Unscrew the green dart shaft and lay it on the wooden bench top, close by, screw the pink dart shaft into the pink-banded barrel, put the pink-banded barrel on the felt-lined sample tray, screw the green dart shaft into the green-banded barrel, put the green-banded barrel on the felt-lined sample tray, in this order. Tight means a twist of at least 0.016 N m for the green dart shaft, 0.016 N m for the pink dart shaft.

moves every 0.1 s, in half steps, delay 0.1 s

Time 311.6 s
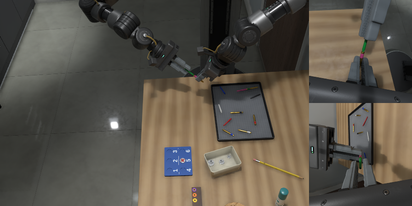C549 R508742496576557470437577487013e414704564 L517750492447582522537500593006e607662499

hold
R500500500500500500487
hold
hold
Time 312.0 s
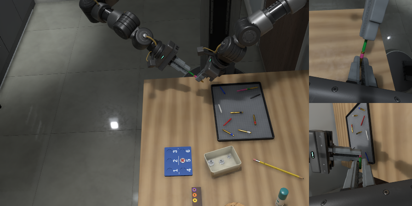C549 R508742496576557470438578492005e415705564 L517750492447582522537500593006e607662499

hold
R500500500493496502500
R500498500464474515500
R500498500433450527500e496484499
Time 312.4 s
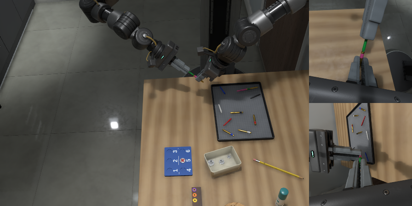C549 R508742495576557470437577486004e415705564 L517750492447582522537500593006e607662499

R500500500416438533500
R500500500414436534500
R499500501414436534500
R500500500414436534500e496476496
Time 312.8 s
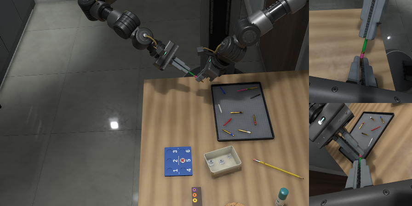C549 R508742496576557470445533424004e414702564 L517750492447582521537500593006e607662499

R500500500412434535500
R500498500412434535500
R500500500413436536500
R500500500414436534500
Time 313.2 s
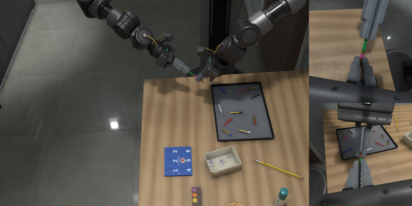C549 R508742496576557470488466407004e413698563 L517750492447582521537500593006e607662499

R500500500414436534500
R500500500413436533500
R500500500413436533500e498478496
R500500500414436534500
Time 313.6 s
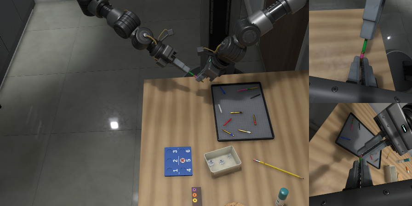C549 R508742496576557470539422451004e413695563 L517750492447582521537500593006e607662499

R500498500413436536500
R500500500412436535500
R500500500413436533500
R500500500414436534500
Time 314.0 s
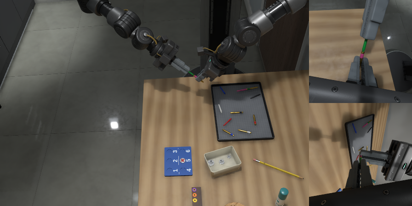C549 R508742496576557469565429527004e412691562 L517750492447582521537500593006e607662499

R500498500414434534500
R500498500413434533500e500482497
R500500500413436533500
R500500500412436535500
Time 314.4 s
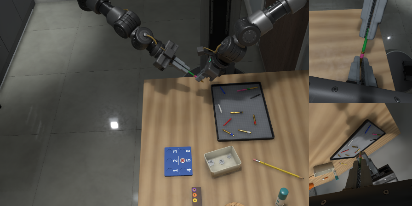C549 R508742496576557470548482586004e413688562 L517750492447582522537500593006e607662499

R500500500413434536500
R500500500414434534500e503478494
R500500500413434533500
R500498500420440531500
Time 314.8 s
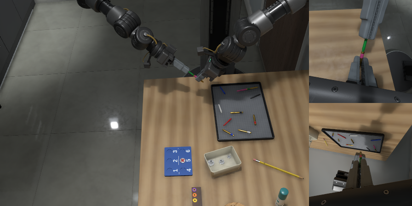C549 R508742496576557470499547588004e413685561 L517750492447582522537500593006e607662499

R499498501450462521500
hold
R497498503497498500500
R496496502
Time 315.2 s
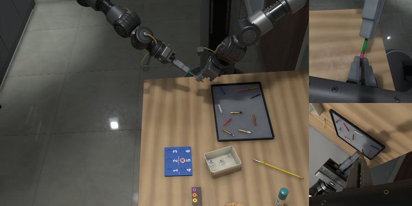C549 R507742496576558470474569567004e413682560 L517750492447582522537500593006e607662499

hold
hold
hold
L508506497
L518512493499500499500
